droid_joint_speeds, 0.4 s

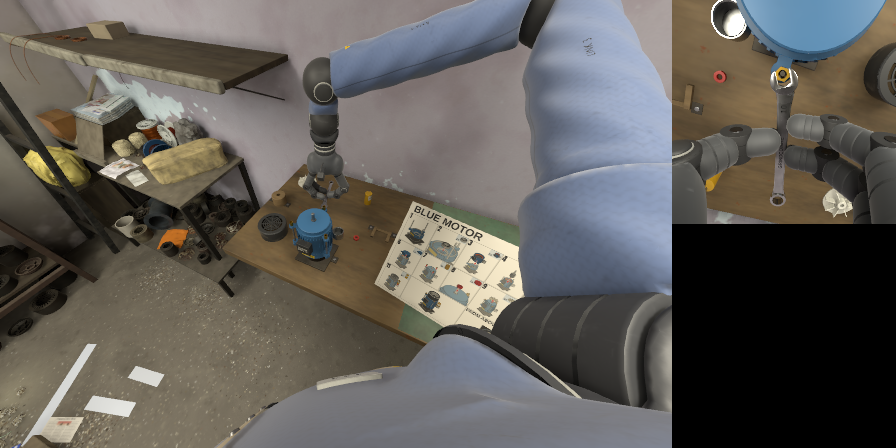R joints 113 39 -117 115 -71 9 105, 695 -199 175, 1 1 -100, 52 86 1, 3, tips 0 -15 159, 15 12 160, -15 11 160. Torso joints 748. Base. Head -20 49. Camera 131 -32 710, 61 -22 -76, -34 -94 0

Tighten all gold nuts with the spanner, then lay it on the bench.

[0.00, 0.00, 0.01, 0.02, 0.00, 0.00, 0.02, 1.00, 0.000, 0.000, 0.000, 0.000, 0.000, 0.000, 0.000, 0.000, 0.000, 0.000, 0.000, 0.000, 0.000, 0.00, 0.00]
